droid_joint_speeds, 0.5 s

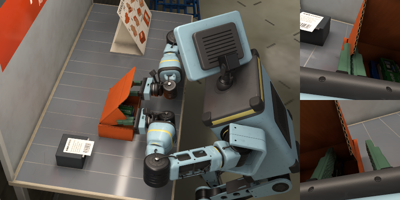R joints 125 32 -101 129 4 -97 101, 584 -107 910, 99 -3 -16, -4 -100 -2, 58. L joints 130 33 -104 131 7 -96 104, 575 108 913, 98 1 -18, 1 -100 2, 2. Torso joints 264. Base. Camera 358 1262 2213, 6 -71 -70, -99 -14 6

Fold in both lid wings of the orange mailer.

[0.20, 0.32, 0.01, 0.44, 0.28, 0.15, -0.09, 0.47, 0.00, -0.01, 0.00, -0.01, 0.00, 0.00, 0.00, 1.00, 0.002, 0.000, 0.000, 0.000]
